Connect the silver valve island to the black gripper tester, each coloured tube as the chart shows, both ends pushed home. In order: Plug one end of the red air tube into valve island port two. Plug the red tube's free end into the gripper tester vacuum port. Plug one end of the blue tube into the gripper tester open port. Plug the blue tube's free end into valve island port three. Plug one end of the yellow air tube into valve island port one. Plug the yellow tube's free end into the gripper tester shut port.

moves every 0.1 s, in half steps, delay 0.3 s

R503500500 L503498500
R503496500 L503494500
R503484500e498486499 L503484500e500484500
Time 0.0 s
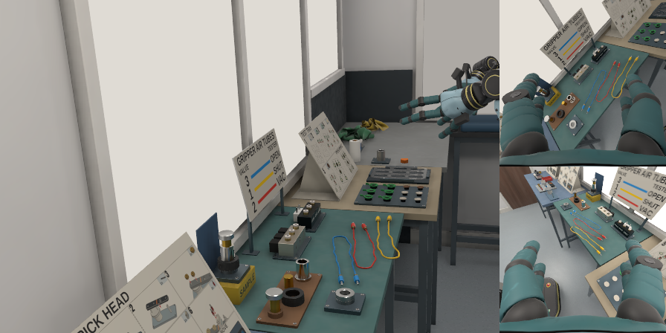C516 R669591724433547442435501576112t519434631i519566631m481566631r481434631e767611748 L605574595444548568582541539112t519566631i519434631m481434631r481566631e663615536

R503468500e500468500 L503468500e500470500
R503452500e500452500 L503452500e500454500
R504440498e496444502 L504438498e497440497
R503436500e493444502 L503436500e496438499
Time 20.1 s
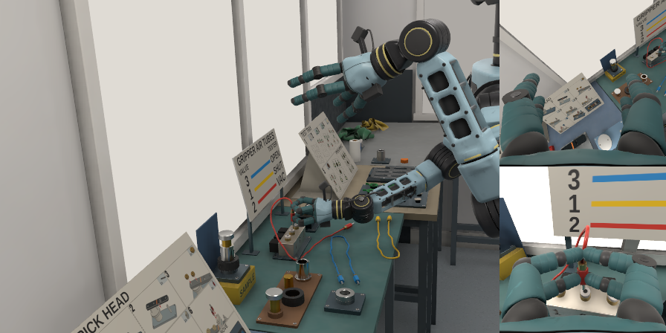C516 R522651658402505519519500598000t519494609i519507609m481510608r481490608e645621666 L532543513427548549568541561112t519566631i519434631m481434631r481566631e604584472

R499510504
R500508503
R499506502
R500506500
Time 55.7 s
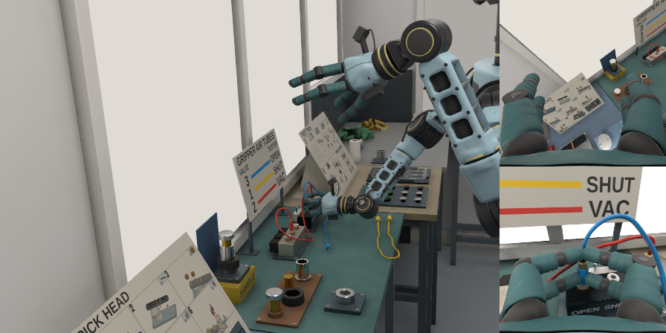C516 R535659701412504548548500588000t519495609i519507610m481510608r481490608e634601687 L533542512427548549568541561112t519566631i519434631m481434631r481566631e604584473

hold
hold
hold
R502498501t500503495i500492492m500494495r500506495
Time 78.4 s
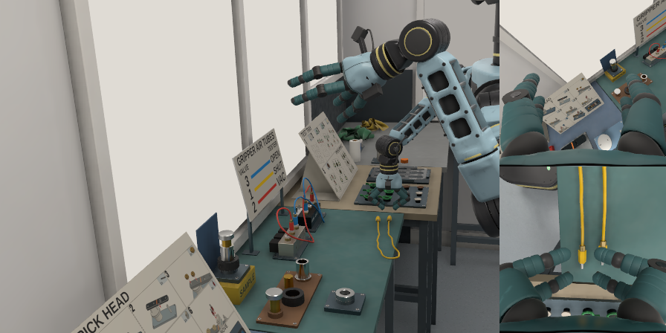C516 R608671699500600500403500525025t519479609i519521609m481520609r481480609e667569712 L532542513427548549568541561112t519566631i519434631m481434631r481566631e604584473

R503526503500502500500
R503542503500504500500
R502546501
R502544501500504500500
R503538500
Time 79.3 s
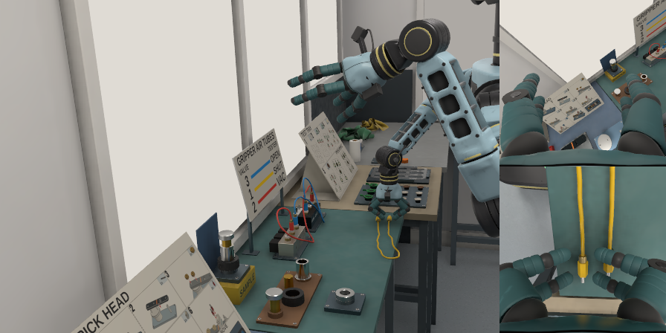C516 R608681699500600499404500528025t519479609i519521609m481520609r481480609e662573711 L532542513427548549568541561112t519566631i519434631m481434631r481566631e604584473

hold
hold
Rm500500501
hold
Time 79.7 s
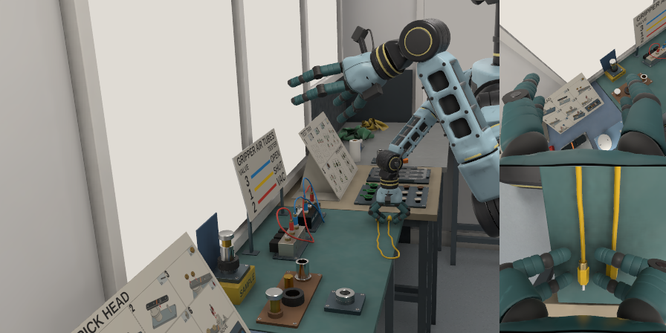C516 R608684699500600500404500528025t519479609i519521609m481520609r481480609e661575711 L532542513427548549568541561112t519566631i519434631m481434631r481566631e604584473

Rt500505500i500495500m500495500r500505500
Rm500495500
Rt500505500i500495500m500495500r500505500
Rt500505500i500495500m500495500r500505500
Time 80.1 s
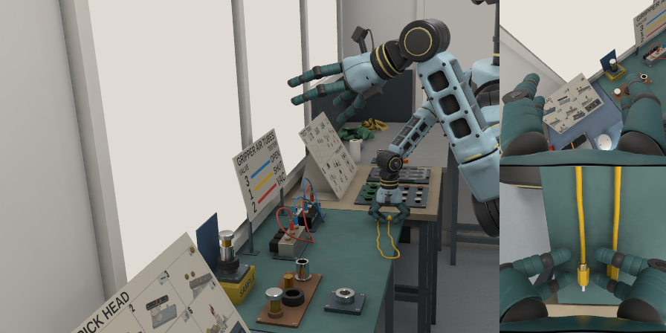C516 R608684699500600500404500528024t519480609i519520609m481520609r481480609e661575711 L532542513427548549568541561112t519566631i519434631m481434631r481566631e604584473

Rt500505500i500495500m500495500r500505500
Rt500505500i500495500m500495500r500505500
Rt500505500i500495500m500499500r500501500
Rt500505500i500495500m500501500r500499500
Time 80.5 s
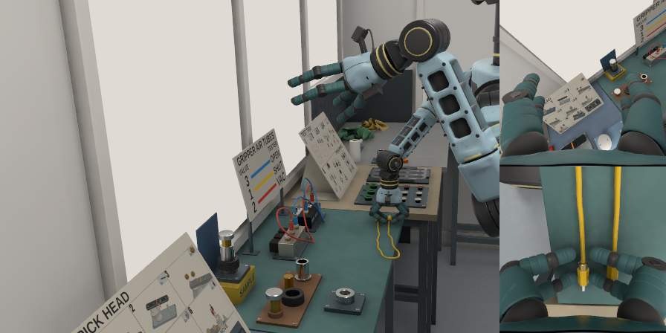C516 R608684699500600500404500528011t519487609i519514609m481514609r481486609e661575711 L532542513427548549568541561112t519566631i519434631m481434631r481566631e604584473

Rt500505500i500495500
Rt500505500i500495500
Rt500505500i500495500
Rt500501499i500499499m500499499r500501499
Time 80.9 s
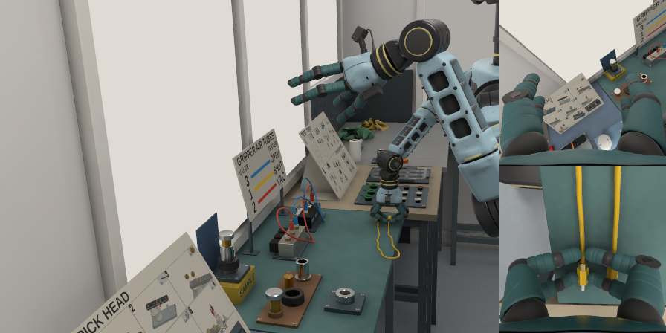C516 R608684699500600500404500528001t519492609i519509609m481514610r481486610e661575711 L532542513427548549568541561112t519566631i519434631m481434631r481566631e604584473

Rt500504497i500494496m500494497r500506497
R502498501t500504496i500494495
R500496500
R500492500
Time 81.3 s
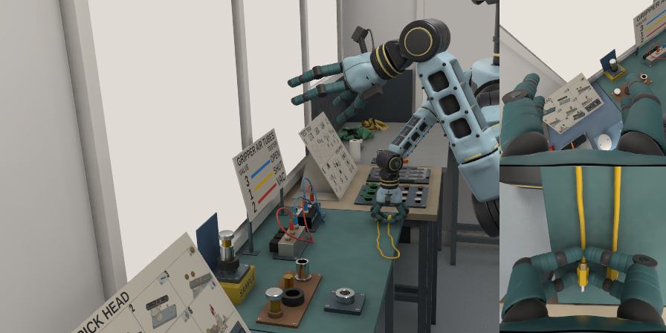C516 R608684699500600500404500528000t519493610i519509610m481513609r481487609e661575711 L532542513427548549568541561112t519566631i519434631m481434631r481566631e604584473

R501488498
R503482500
R503476500i500493495m500497498r500503498
R502472501m500496498r500504498
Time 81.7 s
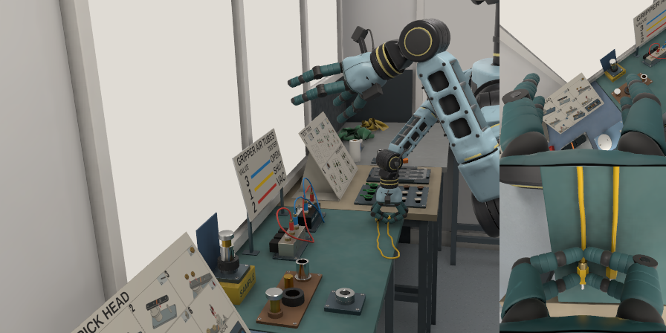C516 R608683699500600500404500528000t519493610i519508610m481510608r481489608e662574711 L532542513427548549568541561112t519566631i519434631m481434631r481566631e604584473

R502470501t500505496i500492494r500505497
R501470498m500495497
R501474498i500491493r500506496
R501484498t500506495m500494496
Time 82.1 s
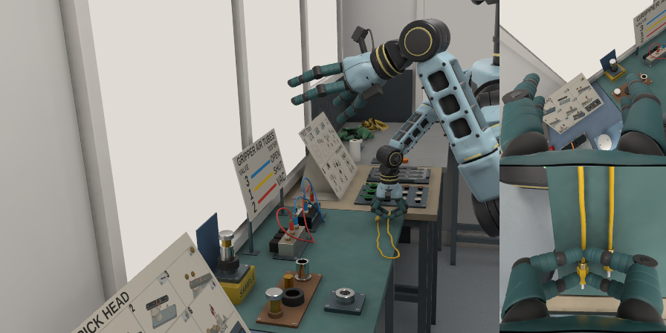C516 R608679699500600500404500528000t519494610i519508610m481510608r481489608e663573711 L532542513427548549568541561112t519566631i519434631m481434631r481566631e604584473

Ri500490492m500493495r500507495
Rt500507495
Ri500489492m500492495r500508495
Rt500507494i500488491m500492494r500508494
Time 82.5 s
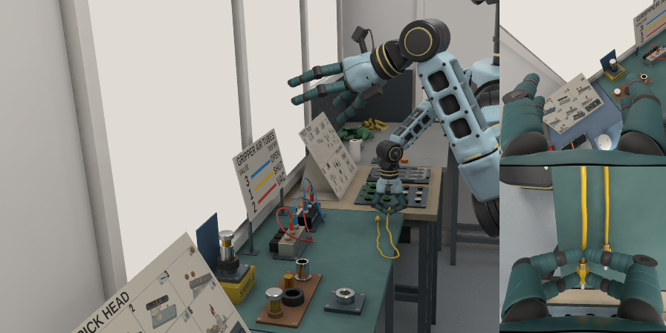C516 R608675699500600500404500528000t519494609i519508610m481510608r481490608e666571711 L532542513427548549568541561112t519566631i519434631m481434631r481566631e604584473

Rm500491494r500509494
R501496498497502500500t500508494i500487490m500490493r500510493
R498488496492504504500r500510492
R492478494487508510500t500509493i500487489m500490492r500511492
R482474487479512516500
R471472478475516521500
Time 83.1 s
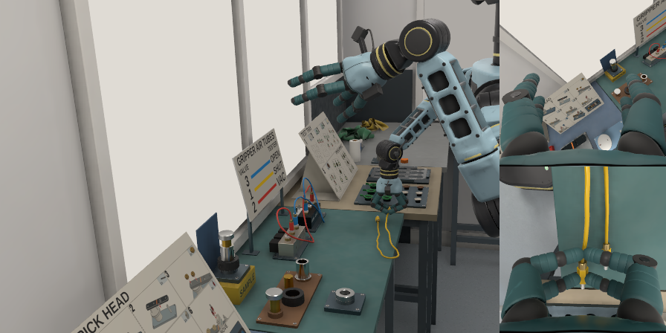C516 R608674699500600499404500529000t519494609i519508610m481510608r481490608e666571712 L532542513427548549568541561112t519566631i519434631m481434631r481566631e604584473

R459476468471518522500
R448478462468520525500
R442480457467520527500
R439482454467522527500e489500501
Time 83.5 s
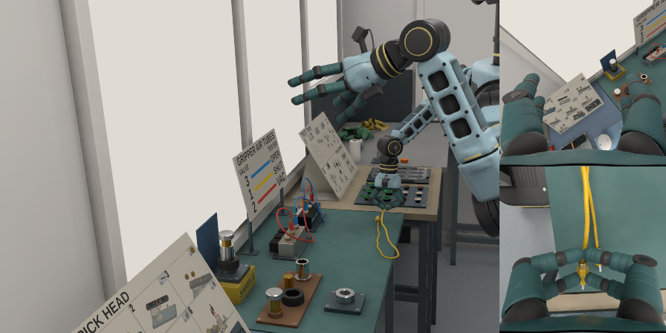C516 R603670695489598486407495537000t519494609i519508609m481510608r481490608e669569712 L532542513427548549568541561112t519566631i519434631m481434631r481566631e604584473

R436482452468522525500
R432484451470522527500
R429484448471524528500
R429484448471524528500
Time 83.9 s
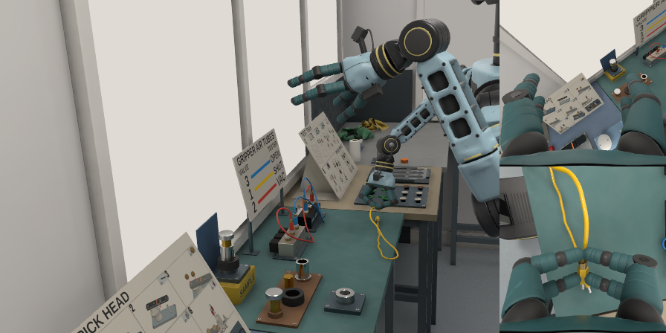C516 R592667687472591470414490550000t519494609i519508610m481510608r481490608e668570712 L532542513427548549568541561112t519566631i519434631m481434631r481566631e604584473

R426484448471526528500
R426484448473526529500
R426484448476528529500
R426482448476528529500
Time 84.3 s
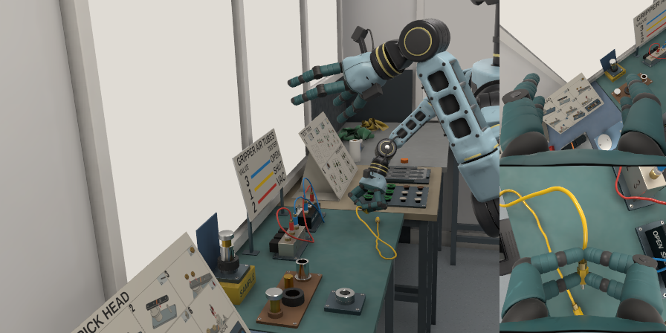C516 R581664679456581461423487562000t519494609i519508610m481510608r481490608e665572711 L532542513427548549568541561112t519566631i519434631m481434631r481566631e604584473

R425480450477530528500e483552483
R425480450478530529500
R425478450480532530500
R426478448480532530500
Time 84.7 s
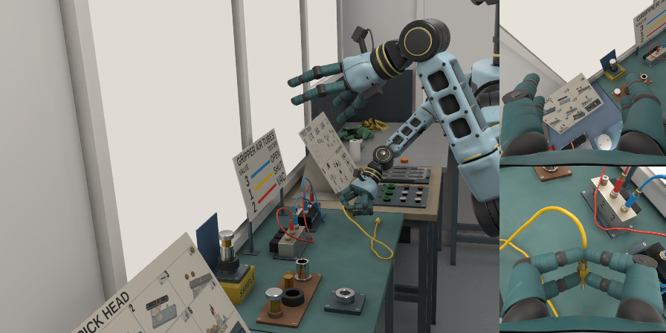C516 R567661671437566459436486575000t519494609i519508609m481510608r481490608e661577710 L532542513427548549568541561112t519566631i519434631m481434631r481566631e604584472

R426478451481534529500
R428478455484534528500
R428478458485536527500e439532467
R431478458487536525500
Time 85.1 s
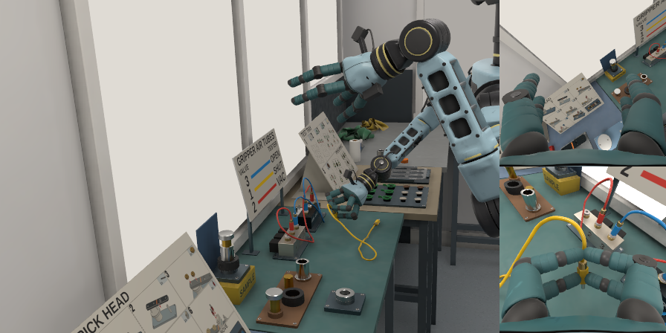C516 R553657662421550465453487587000t519495609i519508609m481510608r481490608e656585707 L532542513427548549568541561112t519566631i519434631m481434631r481566631e604584473

R433478462488538527500
R434482463489538525500
R436482464489540525500
R438484468489540525500
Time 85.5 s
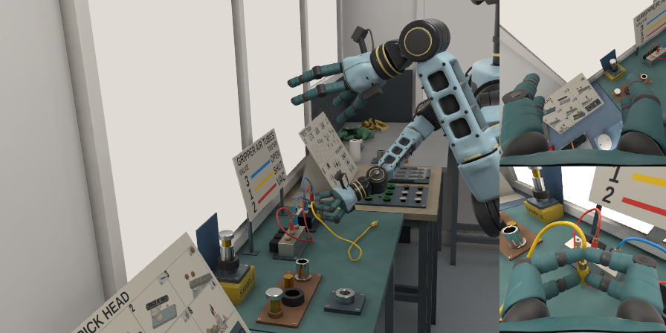C516 R539653655407532481477490597000t519495609i519508609m481510608r481490608e643592699 L532542513427548549568541561112t519566631i519434631m481434631r481566631e604584473

R441486471492540525500
R446492478493540523500m500489492
R452498483495538522500
R462504489496532517500
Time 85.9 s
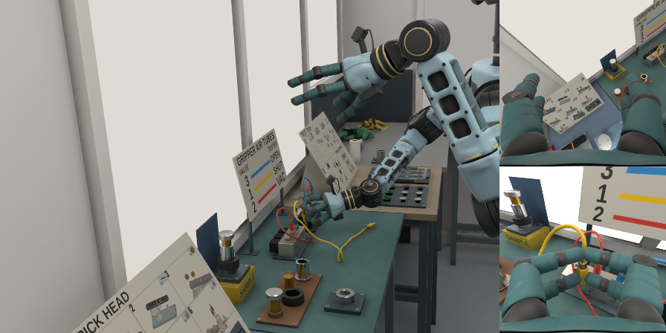C516 R528650650402520499498494600000t519495609i519508609m481510608r481490608e637599691 L532543513427548549568541561112t519566631i519434631m481434631r481566631e604584473

R473508495497526513500
R481510497498520509500
R489508501499516507500
R494506500
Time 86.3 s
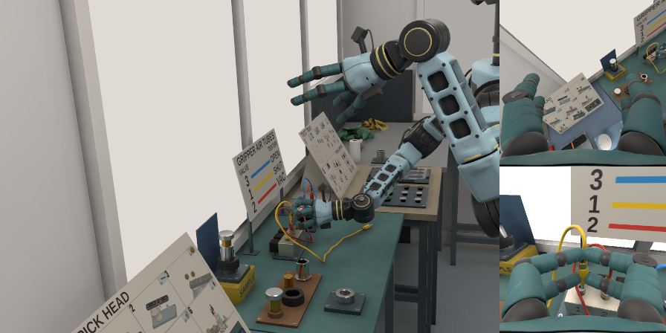C516 R519650648402507520520498598000t519495609i519507609m481510608r481490608e628607674 L532543513427548549568541561112t519566631i519434631m481434631r481566631e604584473

R499504502500506503500
R502502501499502502500
R503500500
R503498500
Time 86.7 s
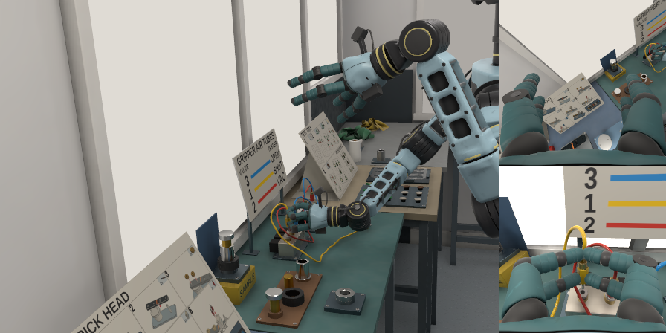C516 R517652648404504527527500596000t519495609i519507609m481510608r481490608e625609668 L532543513427548549568541561112t519566631i519434631m481434631r481566631e604584473

hold
hold
hold
hold
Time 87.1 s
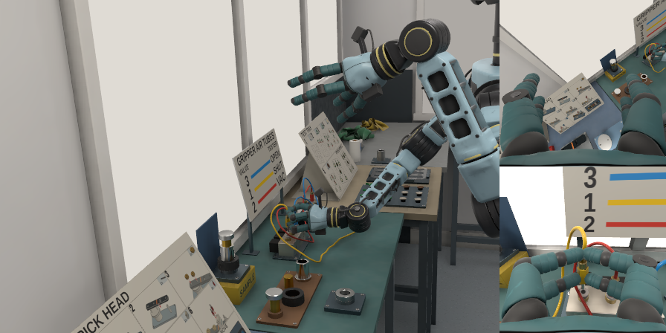C516 R517652648404504528528500596000t519495609i519507609m481510608r481490608e625609668 L532543513427548549568541561112t519566631i519434631m481434631r481566631e604584473

R502506501
R502512501
R502516501
R502512501
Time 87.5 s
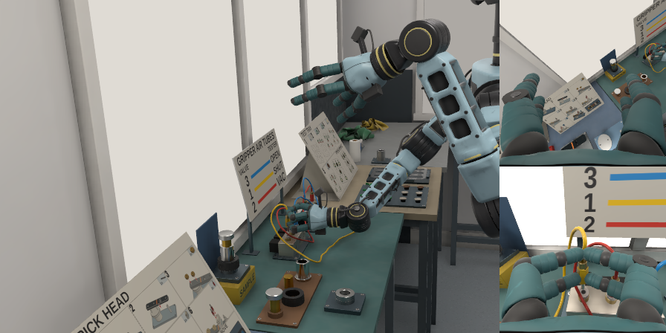C516 R517652648404504528528500596000t519495609i519507609m481510608r481490608e625609668 L532543513427548549568541561112t519566631i519434631m481434631r481566631e604584473

R500510503
R500508503
R500506503
R500504500
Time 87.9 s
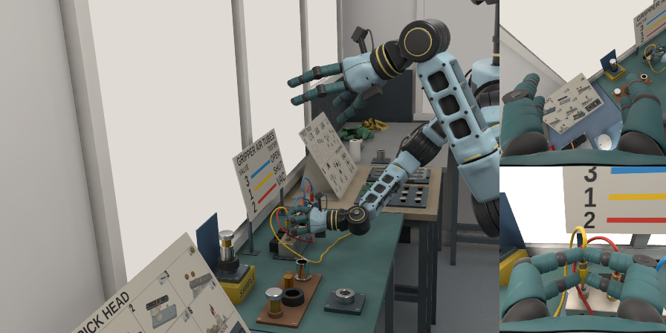C516 R517654648404504528528500596000t519495609i519507609m481510608r481490608e625609666 L532543513427548549568541561112t519566631i519434631m481434631r481566631e604584473

R500504500
R502506501
R502508501i500487490
R502508501
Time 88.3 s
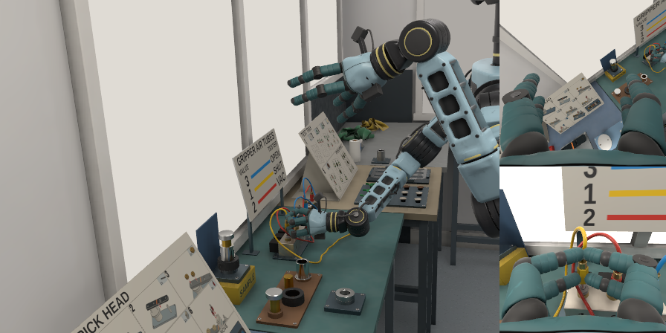C516 R517656648404504528528500596000t519495609i519507609m481510608r481490608e624610664 L532543513427548549568541561112t519566631i519434631m481434631r481566631e604584473

hold
hold
hold
hold
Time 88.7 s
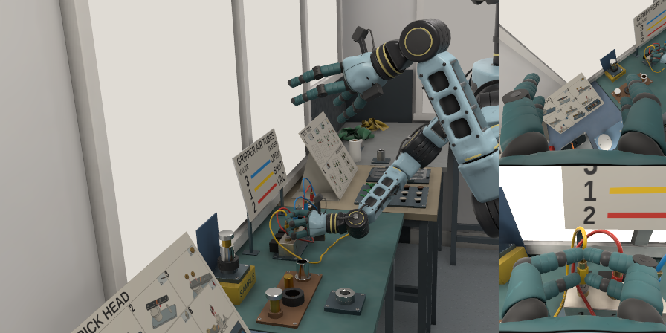C516 R517657648404504528528500596000t519495609i519507609m481510608r481490608e624610663 L532542513427548549568541561112t519566631i519434631m481434631r481566631e604584473

hold
hold
R503504500
R503510500
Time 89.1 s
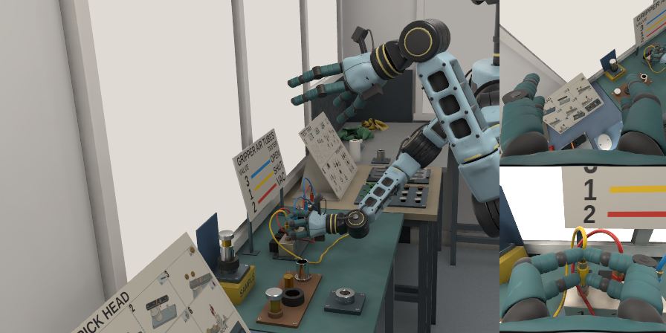C516 R517657648404504528528500596000t519495609i519507609m481510608r481490608e624610663 L532543513427548549568541561112t519566631i519434631m481434631r481566631e604584473

R503516500
R503518500
R503520500
R502520501
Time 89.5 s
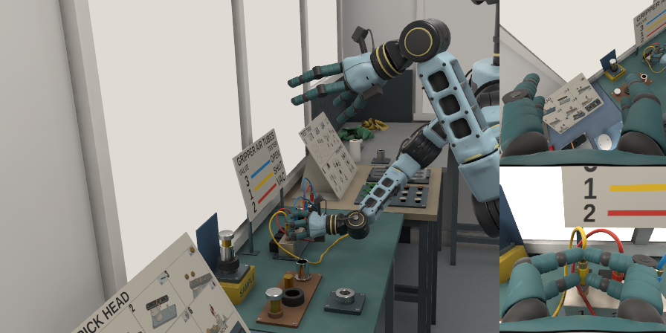C516 R517658648404504528528500596000t519495609i519507609m481510608r481490608e624610662 L532542513427548549568541561112t519566631i519434631m481434631r481566631e604584473

R502518501
hold
hold
hold
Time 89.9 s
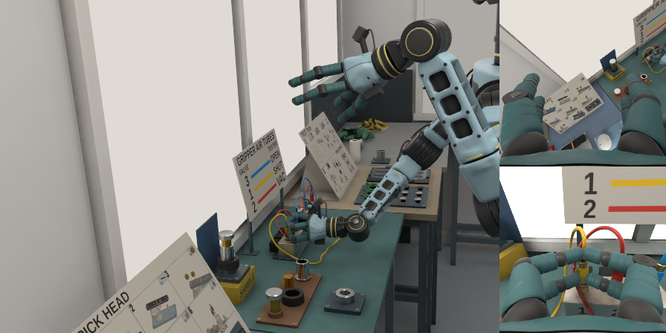C516 R517660648404504528528500596000t519495609i519507609m481510608r481490608e623610660 L533542513427548549568541561112t519566631i519434631m481434631r481566631e604584473

hold
R502506501
R502500501
R502498501
R502494501
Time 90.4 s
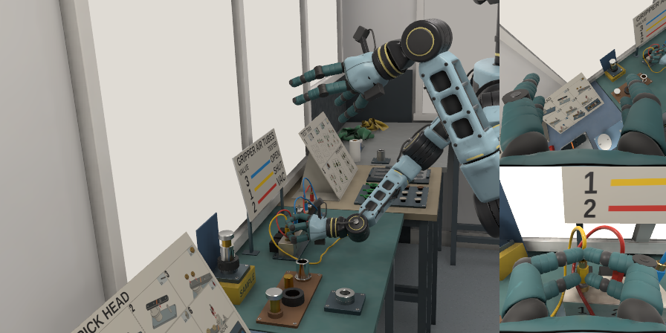C516 R517660648404504528528500596000t519495609i519507609m481510608r481490608e623610660 L533542513427548549568541561112t519566631i519434631m481434631r481566631e604584473

hold
hold
hold
hold
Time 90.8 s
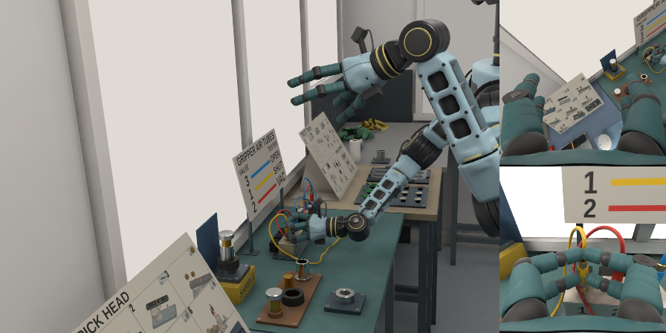C516 R517660648404505528528500596000t519495609i519507609m481510608r481490608e624610661 L532543513427548549568541561112t519566631i519434631m481434631r481566631e604584473

R502498501t500503496i500493493m500494495r500506495
Rt500493499i500504498m500503499r500497499
R503498500t500488500i500512500m500509501r500490501
R506498500t500488500i500514500m500511501r500489501
R511500499t500490501i500511501m500510502r500490502
R521498497m500505501r500492501
